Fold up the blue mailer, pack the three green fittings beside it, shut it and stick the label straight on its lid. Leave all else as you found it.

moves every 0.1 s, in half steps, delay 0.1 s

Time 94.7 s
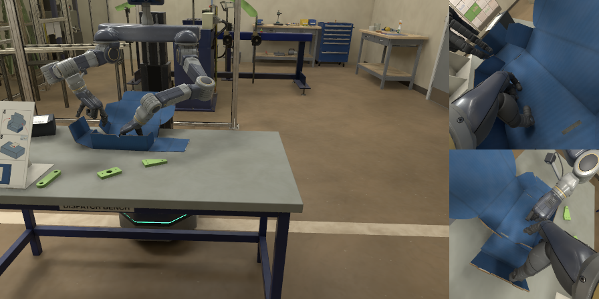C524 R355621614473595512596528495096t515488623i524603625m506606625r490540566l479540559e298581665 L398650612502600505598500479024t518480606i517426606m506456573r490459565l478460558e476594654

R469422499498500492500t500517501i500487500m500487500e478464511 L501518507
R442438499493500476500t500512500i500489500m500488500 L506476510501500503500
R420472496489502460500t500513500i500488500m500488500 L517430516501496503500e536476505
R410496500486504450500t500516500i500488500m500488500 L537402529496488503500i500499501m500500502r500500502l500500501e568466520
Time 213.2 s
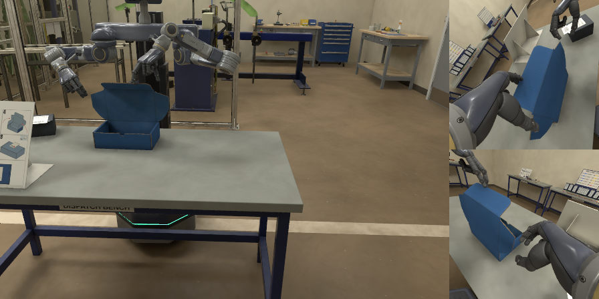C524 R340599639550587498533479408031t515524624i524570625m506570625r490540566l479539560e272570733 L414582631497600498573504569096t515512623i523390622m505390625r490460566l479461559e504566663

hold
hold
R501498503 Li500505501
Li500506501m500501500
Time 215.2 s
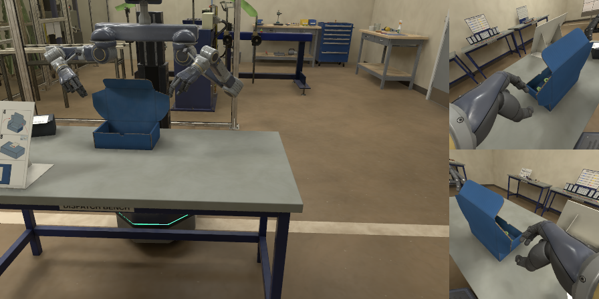C524 R340599639550587498533479408031t515524624i524570625m506570625r490540566l479539560e272570734 L446597634454589502541520589043t515478624i524430626m506410626r489460566l479461560e510607708

L499500502500500500500m500512500
Lm500513500l500500499
Lt500494499i500503499m500501499r500500499
R505500503t500505500i500495500m500495500 L496500503t500497500i500505500m500503500r499500500
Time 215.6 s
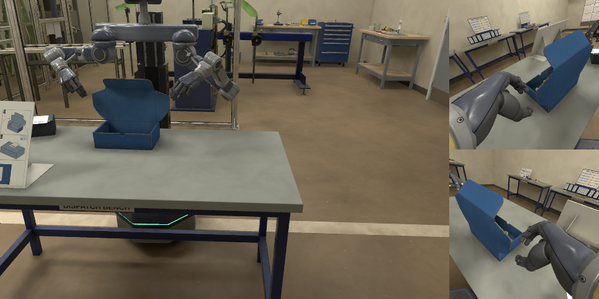C524 R340599639550587498533479408031t515524624i524570625m506570625r490540566l479539560e272570734 L446599634450587502540522589034t515477625i524430626m506425626r490460566l479461560e508610711

R529502502497498501500 L475502505t500496500m500505500
R555506500496496500500t500505500i500495500m500495500 L453504507497502501500t500497500i500504500m500505500
R564508500496496500500t500504500i500495500m500495500e491478461 L444506507496504500500t500496500i500505500m500506500
R558508501496496500500t500504500i500495500m500495500e492472460 L449506507t500496500i500505500m500505500
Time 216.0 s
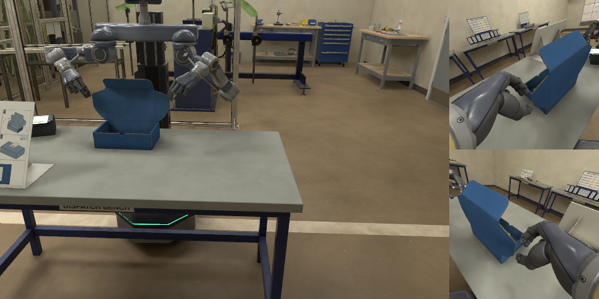C524 R346600639550587497534477409022t515528624i524565625m506565625r490540566l479539560e271569730 L441600635450587501541522589024t515472624i524435625m506430626r490460566l478461559e507611709

R535504503t500504500i500494500m500495500e495484475 L469504506i500505500m500505500e501506485
Rt500504500i500494500m500495500 Lt500497500i500505500m500506500e498502499
Rt500504500i500494500m500495500 Lt500496500i500505500m500505500
Rt500504500i500494500m500495500 Li500506500m500506500
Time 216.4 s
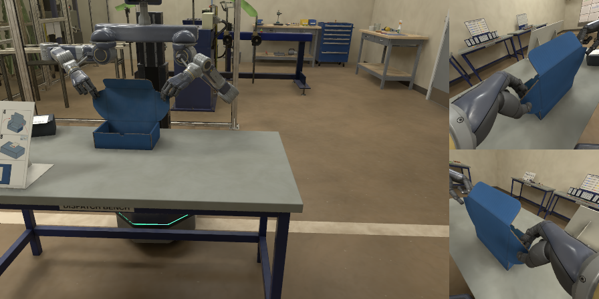C524 R354601638550587497536476410010t515533624i524558626m506559625r490540566l479539560e270565725 L434601635450587501542523588014t515468624i524441626m506436626r490460566l478461559e506612707

Rt500505500i500497500m500495500 Lt499496500i500506500m500506500
Rt499500500i500499499m500495500 Lt499498500i500500499m500506500
Rt500508497i498493497m500497498r500500499 Lt499500500m500506500
Rt501519492i497488495m499494495r500500497l500500498 Lm500506500
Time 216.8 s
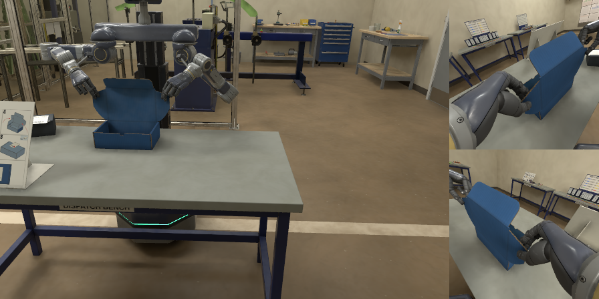C524 R354601638550586496536476410004t516535625i524556626m506553626r490540566l479539560e270565725 L434601635450587501542523588006t515465625i525444626m506444626r490460566l478461559e506612707

Rt503529487i496483493m499490493l500500497 Lt501487496i498510498m500504497r500500499l501500499
Rt503528487i496482493r500500497 Lt502476491i497515496m499508494r501500497l501500497
Ri496481492r500500497l501500497 Lt503469486i496519493m499510492
Rr500500497 Lm500508495r500500497l501500497
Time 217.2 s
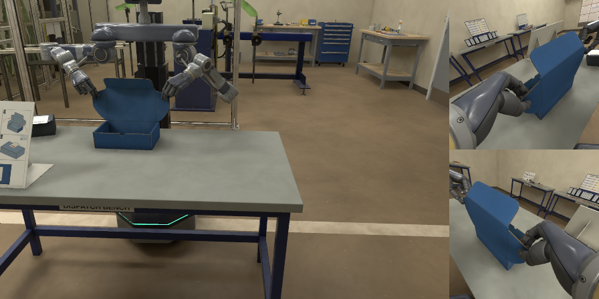C524 R354601638550586497536476410000t516539623i524555626m506549622r490540563l479539557e270565725 L434601635450587501542523588000t516462624i524445626m506450623r490460565l479461558e506612707

Ri495483492m499491495r500500497l501501498 Li493518492m500508495r500500497l501499498
Rr500500497l500500498 Lm500508496r500500497l501499498
R500498500 Lt501471486r500500497l500500498
R501500498i494485493r500501497l500500498 L499498502r500500497l500500498
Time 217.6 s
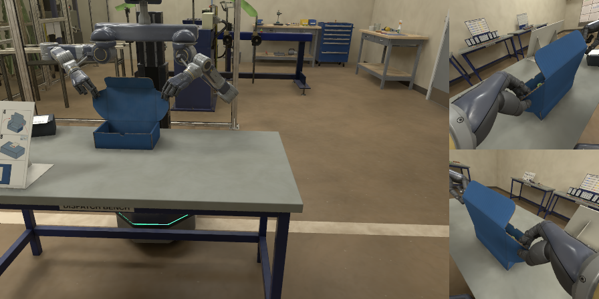C524 R354601638550587496536476410000t517539624i526553625m508549623r490540560l479540554e270565725 L434601635450587501541523588000t517462624i529448626m506451622r490460561l479460555e506612707

R501500498 L499498502497502501500
Li490517492m498507496r500499498l500499498
Rr499501499l500501499
hold
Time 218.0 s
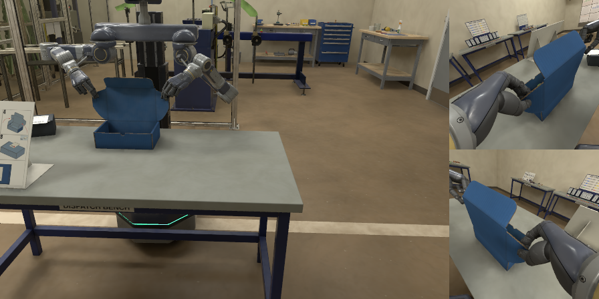C524 R354601638550587496536476410000t517539624i521553625m508549623r491541557l479540552e270565724 L434601635450587500541524588000t517462624i529448626m507451623r491460558l479460553e506613707

Lt502471486i490518491r499499499l500499499
R500500496493486501500m497490494r500502499l500501499 L499498497493516501500
R500500487481464501500 L498498487481540501500
R501500480474448502500 L497498480472554501500r500499499
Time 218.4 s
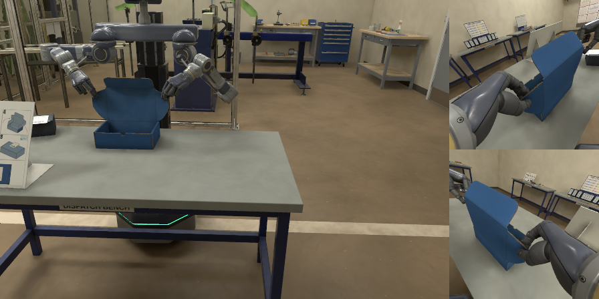C524 R354601638550587497539474412000t517539624i521553625m508549623r490542556l478541551e270568724 L434601635450587501545525585000t517461624i525446626m507451623r490459557l478459551e506613707

R504500480470444502500 L495498479468556501500
R506500480468444501500t499527487i499483493e517564439 L493498478468556501500t501472486i495521490m499505497r500498499
R507500479468444501500e517544430 L491498479468556501500
R514500473468444501500e519534417 L484500475467554503500
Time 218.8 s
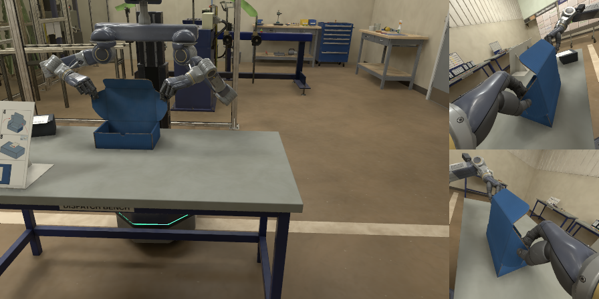C524 R354601633550586498569458441000t519539623i522555626m507548622r490543556l478542551e272586713 L433601630450587503574541553000t519461624i524445626m507453622r490458556l478458551e504613698

R524500467467446498500t495526488m498493496e525528411 L475500471466554505500t498472487i493523489m499503498
R538502470470456493500e529528420 L462502473472546510500
R552504475476470485500e533534438 L449504480479532518500t496473487
R543506487485482485500 L457506491486518518500i495521490m499507496
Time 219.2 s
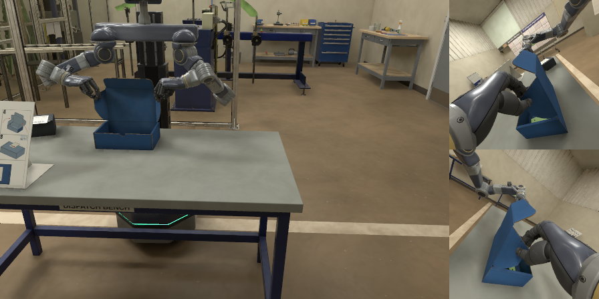C524 R359600627553585498583448481000t521539623i524555626m507548623r490543556l478542551e277592695 L427600624448585503585552512000t520461624i523445626m507450623r490457556l478458551e501609684

R524506497t493526488i496484493m497488492 Li496520491m498511494
L495504502t498474488m498513492
Rt493525488m497485489
Lt498473488m501515491
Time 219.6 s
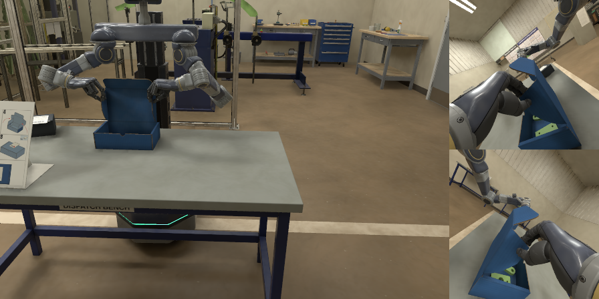C524 R365600625558581499581442491000t519540623i524555626m507553625r490543556l478542551e281596690 L422600623442582503582558502000t518461624i524446625m504447626r490457556l478458551e497611681

hold
R506510485505504496500t493522490i497486495m499485490 L498510487507494504500t497476489i495518492m500513491
R508518464518508491500t493521491i498487496 L497518471519486508500t496477490i496517493m498512493
R509528448527514492500t492520492i498488496m499486491 L497528458528482506500t495478490m497511493
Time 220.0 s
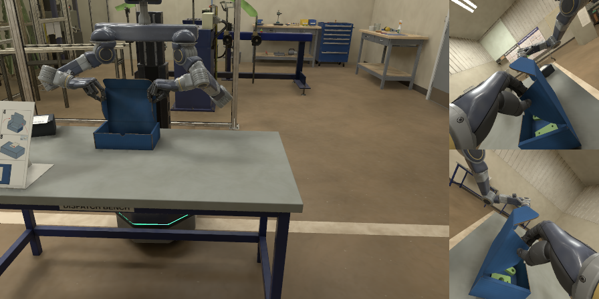C524 R365601624559581500581442489000t519539623i524555626m506553625r490543556l478542551e281596689 L422601622442581504581558505000t518462624i526447625m508447626r490457556l478458551e497611680

R508538446531516496500t492518492e514498469 L498540452532480503500t494477491i491515494e492498489
R504546450532514499500t491518493i496487495e515496467 L498546453531484501500t494478491i491514494
R503550456528508499500t491517493m497484489e521502466 L497552458529492502500m501514491
R504554463525504500500m496484489e525508466 L497556462524496501500t496480492
